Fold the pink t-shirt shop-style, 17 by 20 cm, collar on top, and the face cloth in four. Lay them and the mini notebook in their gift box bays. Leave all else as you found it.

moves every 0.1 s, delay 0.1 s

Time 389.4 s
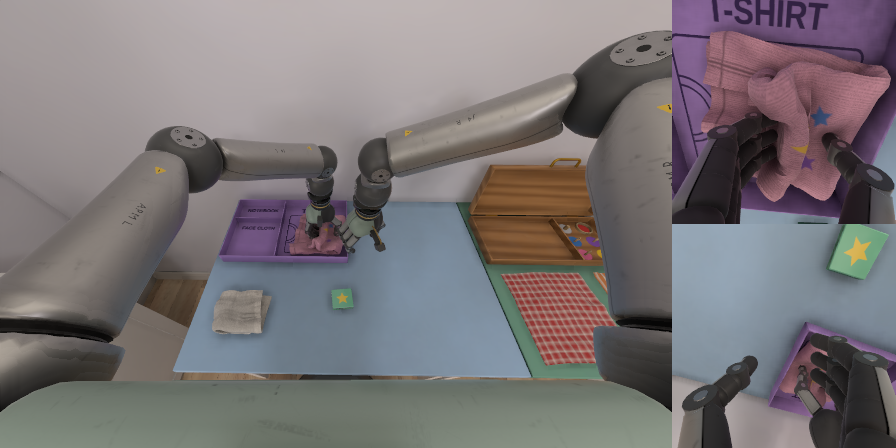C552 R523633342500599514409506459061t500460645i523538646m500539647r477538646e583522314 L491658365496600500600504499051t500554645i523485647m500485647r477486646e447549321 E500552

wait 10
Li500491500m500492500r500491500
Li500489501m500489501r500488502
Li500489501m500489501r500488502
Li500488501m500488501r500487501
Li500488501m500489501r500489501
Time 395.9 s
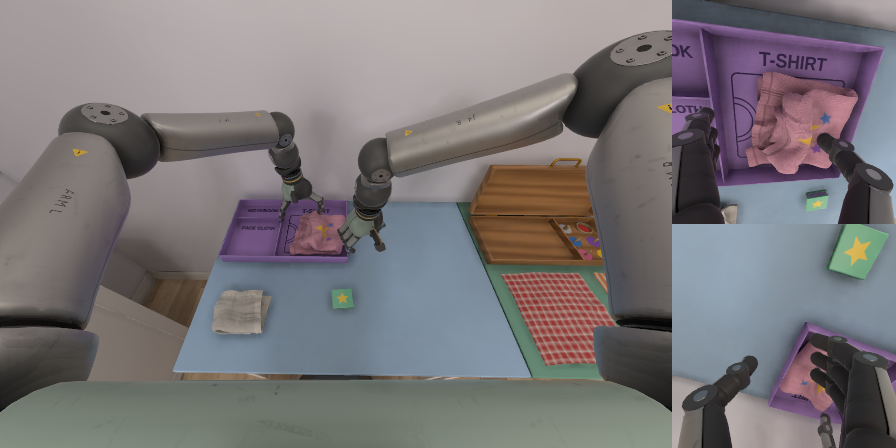C552 R523633342500599514409506459061t500460645i523538646m500539647r477538646e583522314 L478641374514599500599486499112t500547643i523417643m500418643r477417643e427540318 E500552

Lt500506501i500505502m500507503r500507503
Li500508504m500511505r500512505
Li500516506m500516506r500516506
Lt500503500i500516506m500516505r500516505
Lt500503500i500516505m500516504r500516504
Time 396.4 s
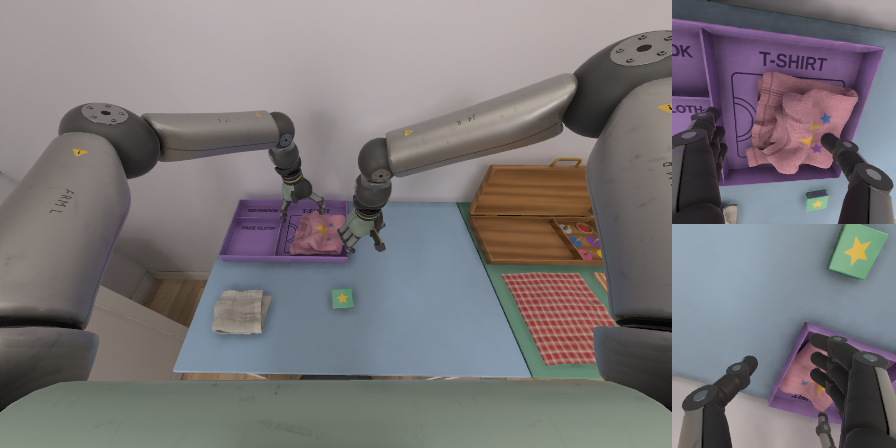C552 R523633342500599514409506459061t500460645i523538646m500539647r477538646e584522314 L478641374514599500599486499106t500553644i523427647m500429648r477430648e427540318 E500552

Li500516504m500516503r500516503
Lt500503501i500516504m500516503r500516503
Li500516503m500516502r500516502
Lt500503501i500516502m500516501r500516501
Lt500502500i500513500m500516500r500516500
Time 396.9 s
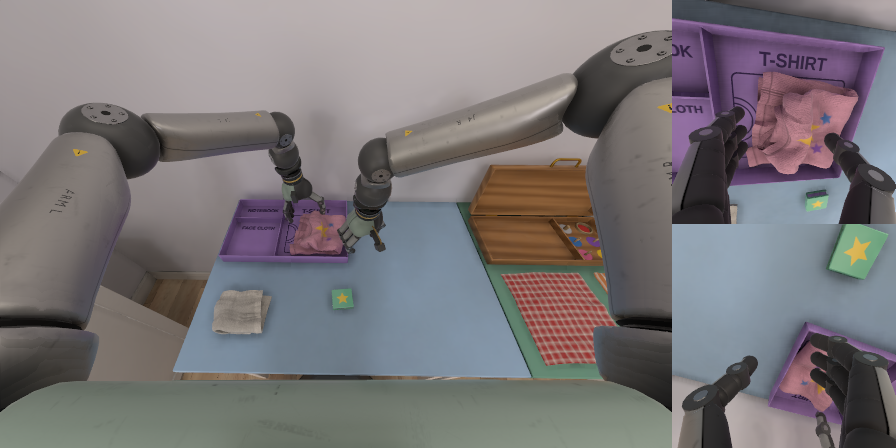C552 R523633342500599514409506459061t500460645i523538646m500539647r477538646e584522314 L479641374514599500599486499087t500558645i523450653m500453652r477453652e427540318 E500552

Li500510500m500513500r500514500
Li500508499m500510499r500511499
Li500507499m500508498r500508498
L501499499t500485500i500492494m500490495r500489495
L503499501m500488495r500487495
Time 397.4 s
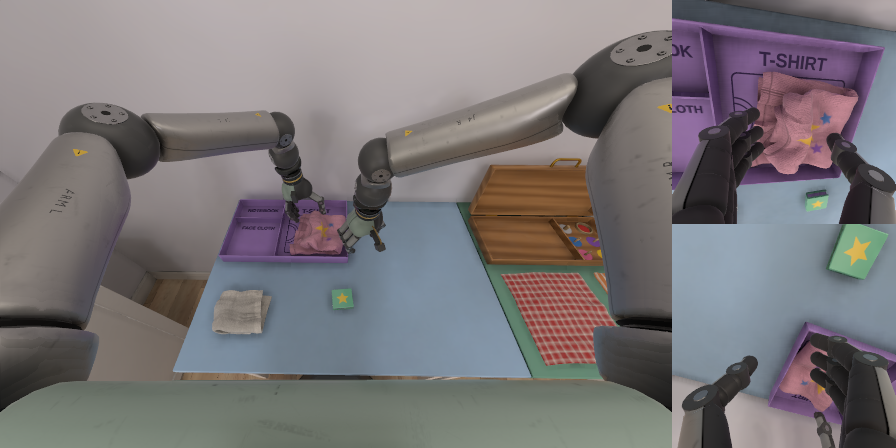C552 R523633342500599514409506459061t500460645i523538646m500539647r477538646e584522314 L479641374514599500599486499072t500559645i523465653m500470651r477471651e427540318 E500552

L505500503i500492495
L507502504
L508503504
L507504505
L507504504
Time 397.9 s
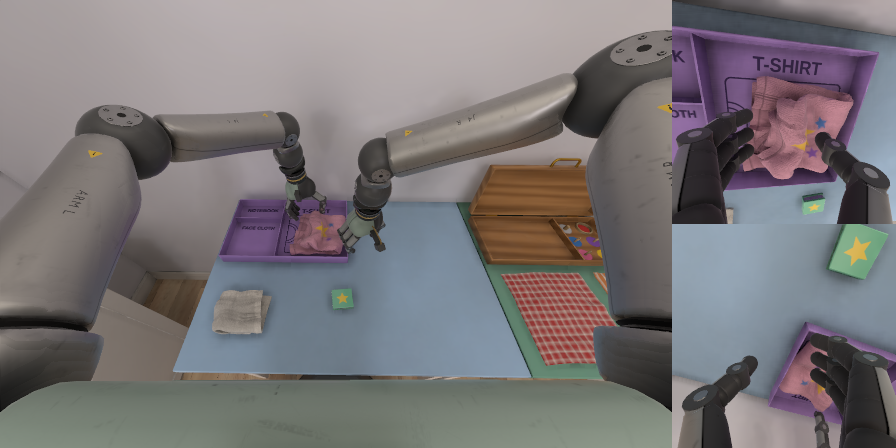C552 R523633342500599514409506459061t500460645i523538646m500539647r477538646e583522314 L482642377514599500599486499070t500545645i523457647m500457647r477457646e433542319 E500552

L506505503
L505506502
L503506501
L503507500
L503508499
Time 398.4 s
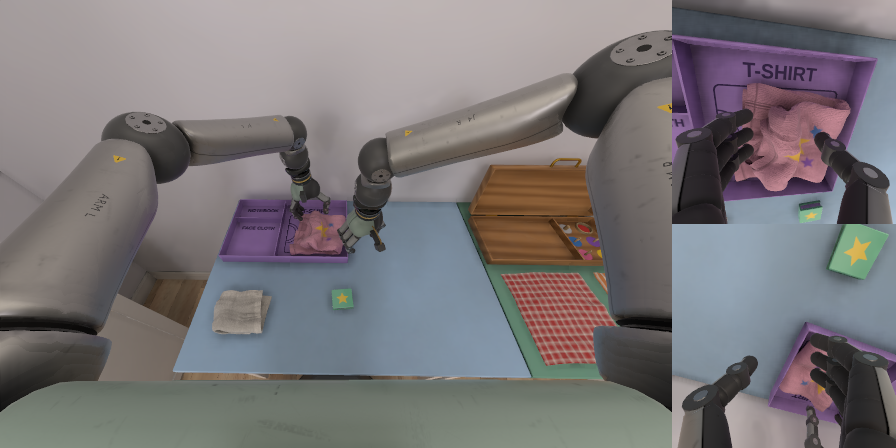C552 R523633342500599514409506459061t500460645i523538646m500539647r477538646e583522314 L484645378514599500599486499070t500545645i523457647m500457646r477457646e437545320 E500552

L502509499
L501509499
L501508499
L501506499
L500504498
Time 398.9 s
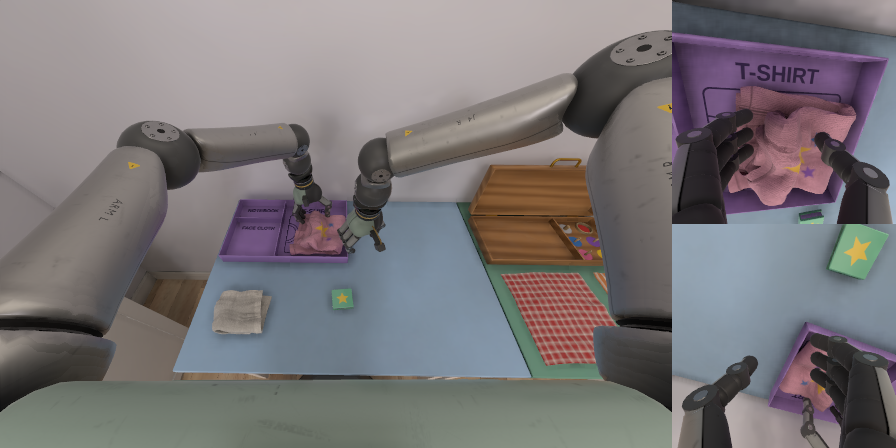C552 R523633342500599514409506459061t500460645i523538646m500539647r477538646e583522314 L485650379514599500599486499070t500545645i523457647m500457646r477457646e439548320 E500552

hold
hold
L500499499
hold
hold
L502499498t500496500i500503500m500504500r500504500
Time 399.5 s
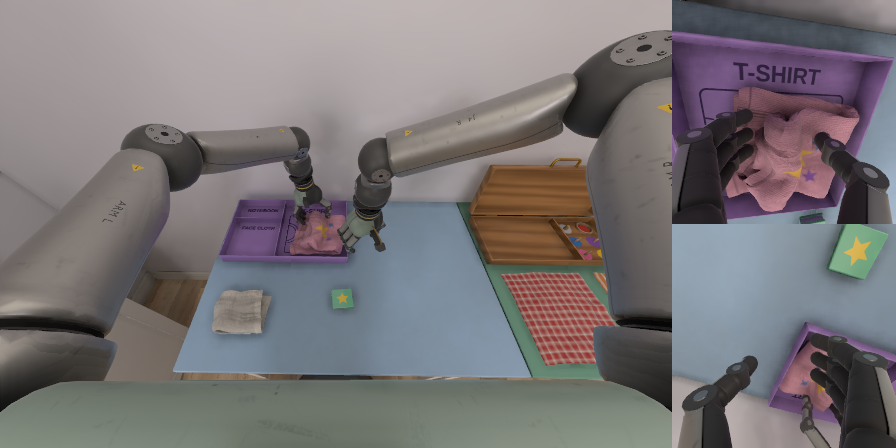C552 R523633342500599514409506459061t500460645i523538646m500539647r477538646e583522314 L485651379514599500599486499070t500545645i523457647m500457646r477457646e439548320 E500552

L504499498t500493500i500507500m500507500r500507500
L506499499500500501500t500490500i500510500m500510500r500510500
L507499499t500489500i500511500m500511500r500511500
L509500498500500501500t500493499i500503499m500503500r500503500
L510500498t500499500i500501500
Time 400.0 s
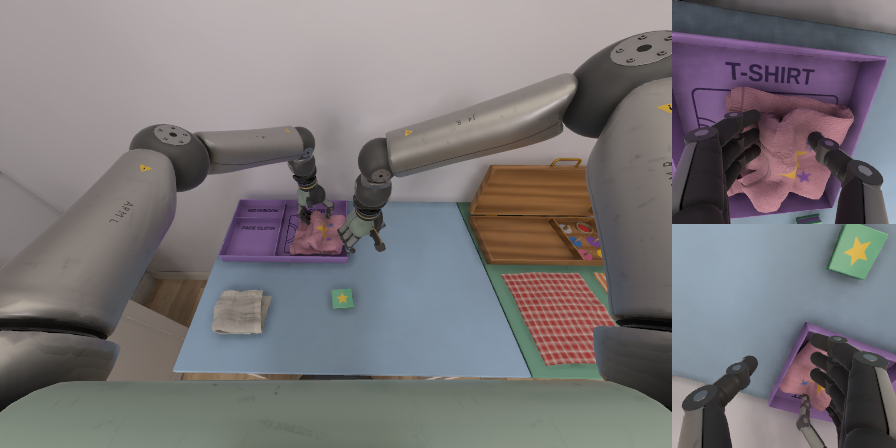C552 R523633342500599514409506459061t500460645i523538646m500539647r477538646e583522314 L488651379513599500599487499051t500536645i523466647m500467647r477467646e442548320 E500552

L510499498500500501500t500499500i500502500m500502500r500502500
L509499499t500496500i500503500
L509500498501500501500t500486497i500508499m500508499r500508499
L508500499501500501500t500498500i500502500m500502500r500502500
L507499499500500501500t500495500i500503500m500503500r500503500
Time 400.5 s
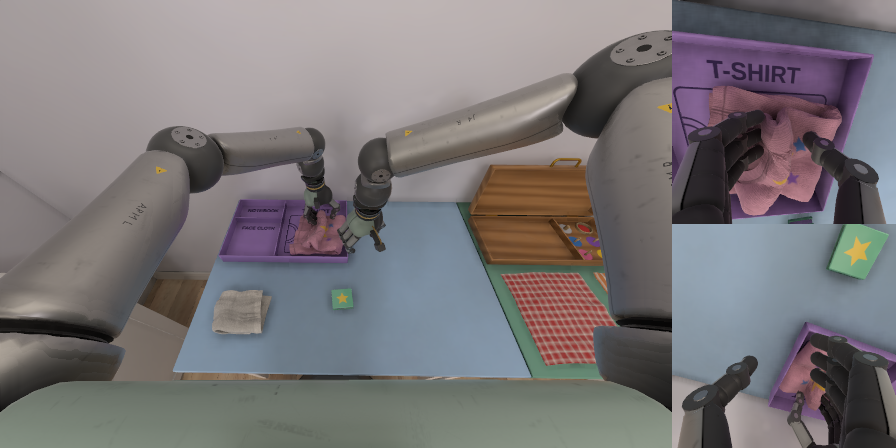C552 R523633342500599514409506459061t500460645i523538646m500539647r477538646e583522314 L494652379511599500599489499038t500527644i523471646m500471646r477471646e448549320 E500552

L504499498t500505501i500499500m500499500r500499500
L502499498i500499500m500499500r500499500
hold
hold
hold
hold
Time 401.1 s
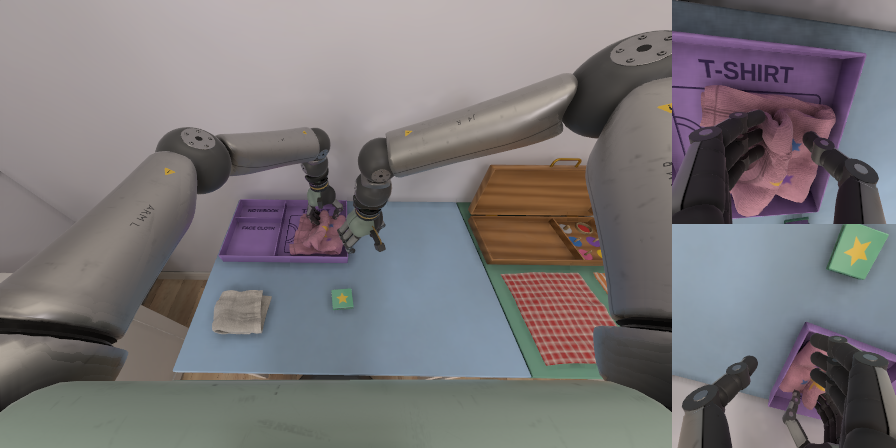C552 R523633342500599514409506459061t500460645i523538646m500539647r477538646e583522314 L495652379510599500599490499043t500531645i523470646m500470646r477470646e450550320 E500552

hold
L499499498
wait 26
L500500498500500501500
L501502498500500502500
L502504498500500503500
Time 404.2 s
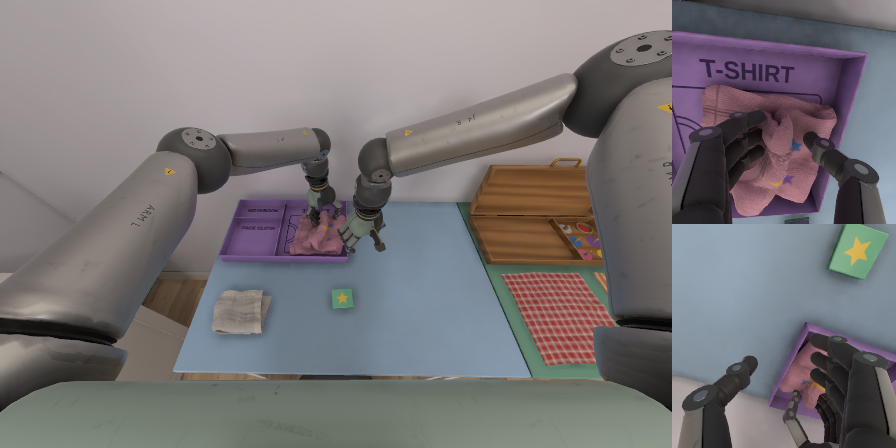C552 R523633342500599514409506459061t500460645i523538646m500539647r477538646e583522314 L495652378509600500600491499043t500531645i523470646m500470646r477470646e451550320 E500552

L502505498500500504500
L502506498500500504500
L501506498500500504500
L500506498500500505500
L500506499501500505500
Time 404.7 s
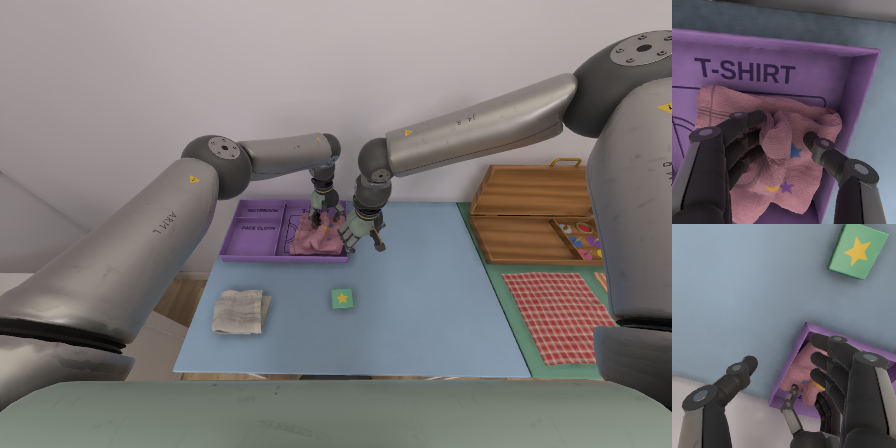C552 R523633342500599514409506459061t500460645i523538646m500539647r477538646e583522314 L496656378501600499600499499044t500532645i523470646m500470646r477470646e460553319 E500552

L500505499501500503500
L499503498500500502500
hold
hold
Lr500500501
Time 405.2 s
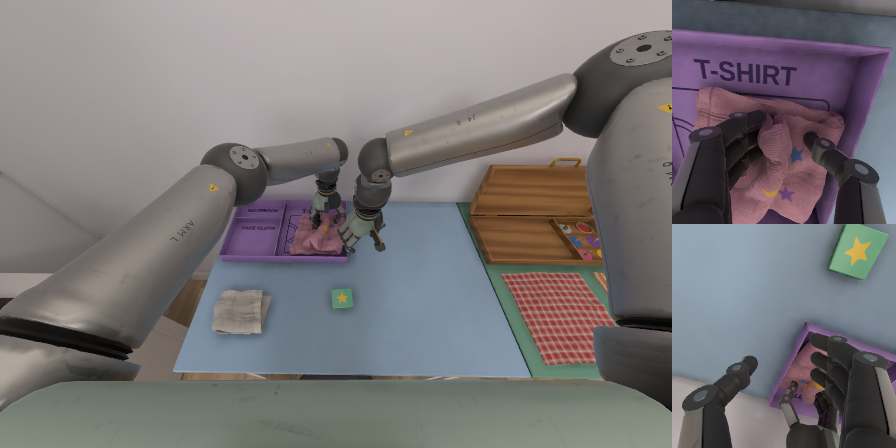C552 R523633342500599514409506459061t500460645i523538646m500539647r477538646e583522314 L496657379497600500600503499044t500532645i523470646m500470647r477470647e464555318 E500552

Lt500500501
Lm500500501
hold
Lt500504500i500496500m500496500r500496500
L497501498t500509500i500492500m500491500r500492500
L495501498t500514500i500490500m500486500r500487500
L494501497t500518499i500489500m500483499r500486499
L494500497t500518499i500491500r500491499
L495500498t500516499m500496500
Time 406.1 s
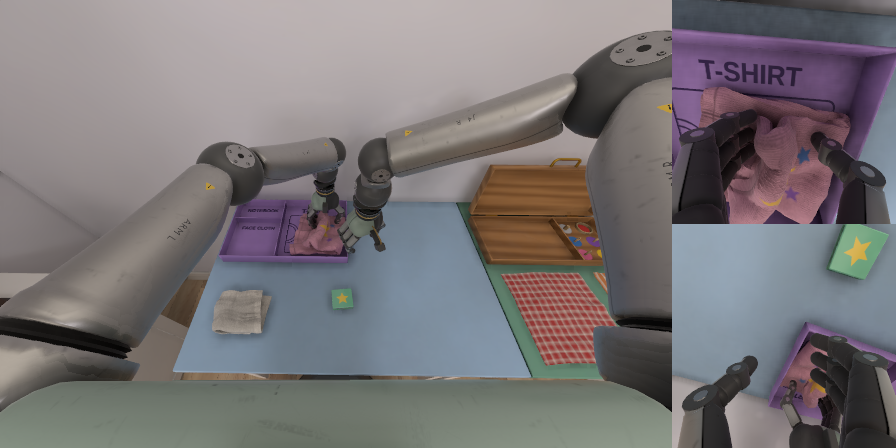C552 R523633342500599514409506459061t500460645i523538646m500539647r477538646e583522314 L494657379497600500600503499074t500545645i523459647m500454646r477456647e462554319 E500552

L496500498t500512499r500499500
L495499498i500498500
L496499498t500503500i500501500r500501500
Lt500493501i500503500m500502500r500503500
Lt500487501i500505500m500503500r500505500
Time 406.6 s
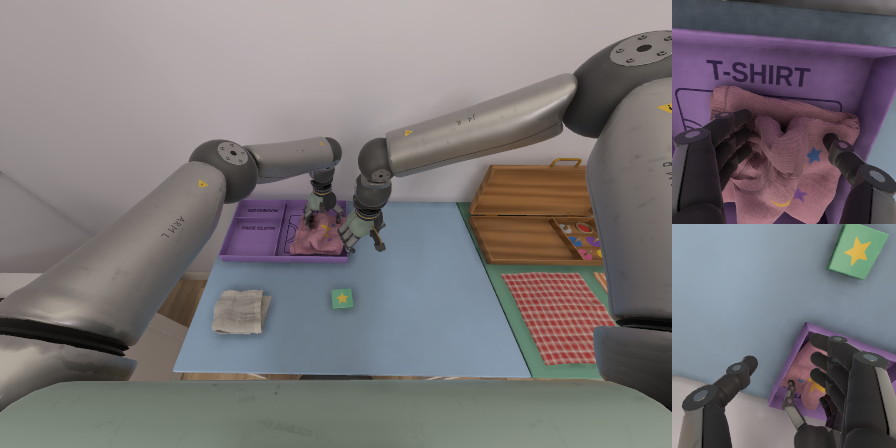C552 R523633342500599514409506459061t500460645i523538646m500539647r477538646e583522314 L492658379498600500600502499083t500555644i523456646m500454647r477455646e460554319 E500552

Lt500484500i500505500m500504500r500505500
Lt500488500i500504500m500504500
L498500498t500493500
Li500503500m500503500r500503500
L497500498t500501500i500498500m500499500r500499500
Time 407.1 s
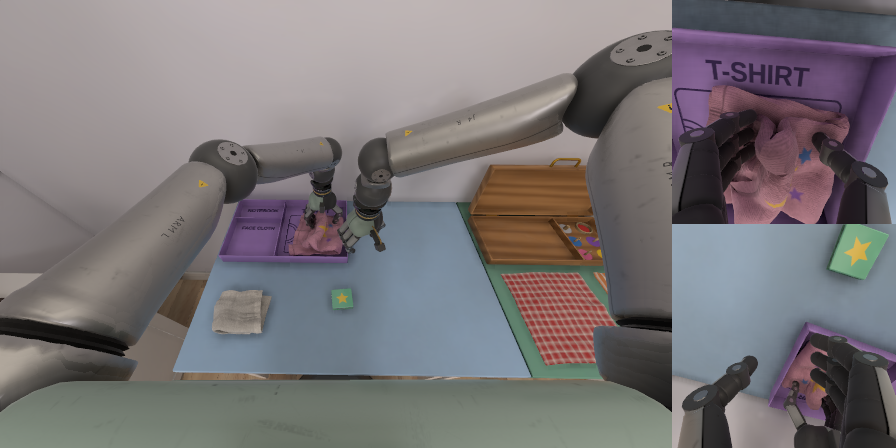C552 R523633342500599514409506459061t500460645i523538646m500539647r477538646e583522314 L492658379498600500600502499065t500542645i523462647m500459647r477460646e460554319 E500552

L495499498t500511501i500488501m500490501r500489501
L494499498t500518500i500480500m500482500r500481500
L494500498t500518500i500481500m500483500r500481500
L495500498t500517499m500489499r500488499
L496500498t500514498
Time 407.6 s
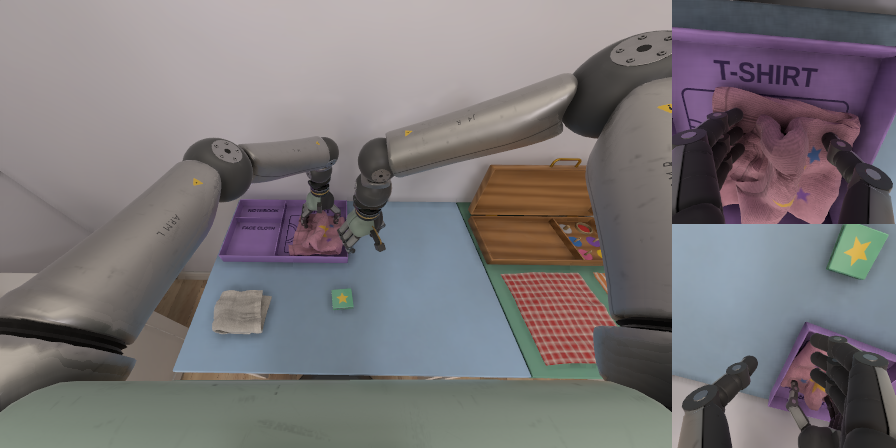C552 R523633342500599514409506459061t500460645i523538646m500539647r477538646e583522314 L490657379498600500600502499098t500558645i523442647m500442647r477442647e458553319 E500552

L496500498t500511498
L496499498t500508498
hold
hold
hold
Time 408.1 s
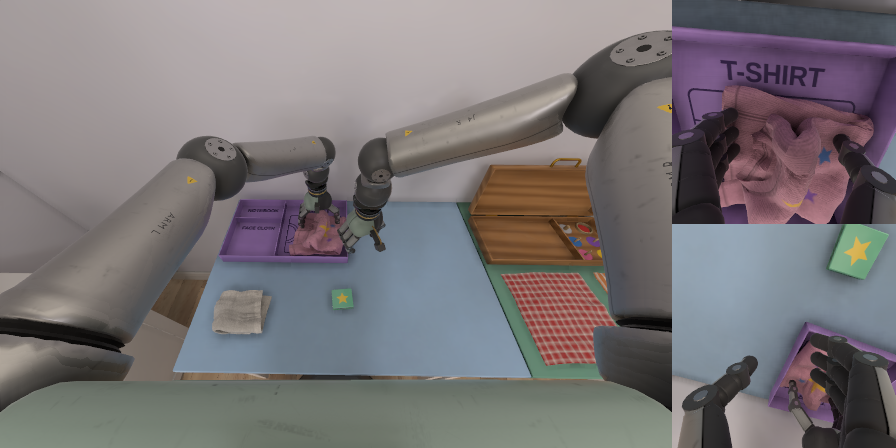C552 R523633342500599514409506459061t500460645i523538646m500539647r477538646e583522314 L489657379498600500600502499110t500568644i523441647m500440647r477440646e456553320 E500552

Lt500501500
Lt500499500
Lt500498501
L499498499t500497501
L498495499t500496501
L498491498500500499500t500496501
L497488498500500497500t500495501
L497487498500500497500t500497501
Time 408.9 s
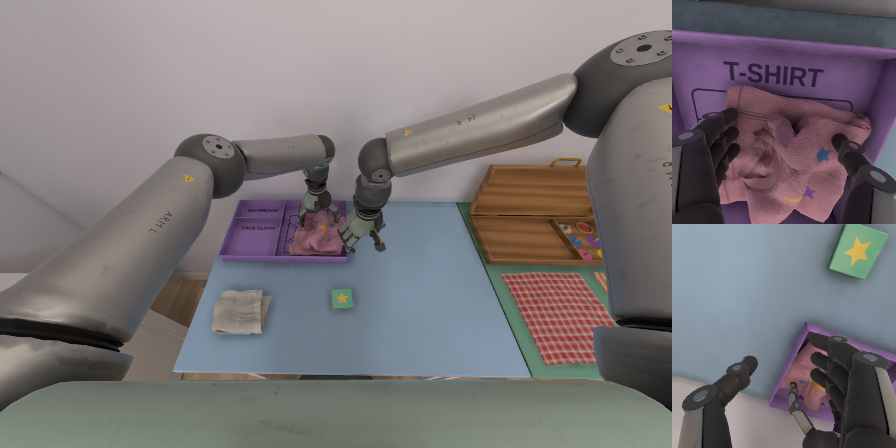C552 R523633342500599514409506459061t500460645i523538646m500539647r477538646e583522314 L488655379499600500600501499106t500564645i523441647m500440647r477440646e453550320 E500552

L498487498500500497500
L499489498t500499500
L499492498500500499500
L500495498500500499500
hold
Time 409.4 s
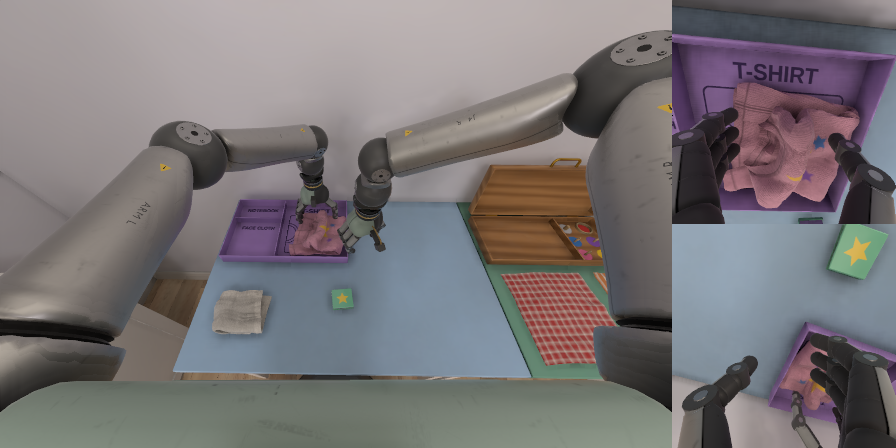C552 R523633342500599514409506459061t500460645i523538646m500539647r477538646e583522314 L488650378503600500600497499103t500561645i523441647m500440647r477440646e449547320 E500552

L499499499
hold
Lt500499500m500501500r500502500
L498498498500500499500t500496500i500504500m500504500r500505500
L496497498500500497500t500492500i500507500m500508500r500508500
L493496498500500495500t500490500i500510500m500510500r500511500
